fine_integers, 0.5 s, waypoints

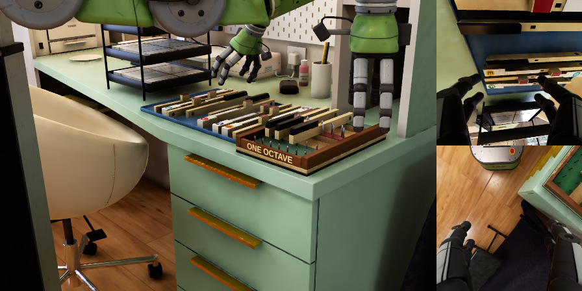R 554 94 176, 0 0 -100, 0 100 0, 126, tips 18 -74 147, 18 74 147, -18 74 147, -18 -74 147. L 230 716 85, -43 19 -88, -60 -79 12, 96, tips 18 56 147, 18 -56 147, -18 -55 147, -18 55 146. Base. Camera 472 -701 407, -19 92 -35, 98 19 -3
55352,9379,17613,-5,-31393,24,12610,1842,-7382,14668,1842,7364,14674,-1842,7364,14674,-1842,-7364,14674,23045,71560,8550,-28355,10028,7445,9564,1830,5566,14661,1842,-5598,14661,-1842,-5519,14683,-1842,5532,14644,0,0,0

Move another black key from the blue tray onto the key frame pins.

55341,9419,17616,-8,-31400,10,12610,1842,-7381,14668,1842,7362,14674,-1842,7362,14674,-1842,-7362,14674,23069,71546,4199,-28350,10027,7440,9904,1830,5766,14661,1842,-5698,14661,-1842,-5719,14683,-1842,5649,14642,3,18,-4
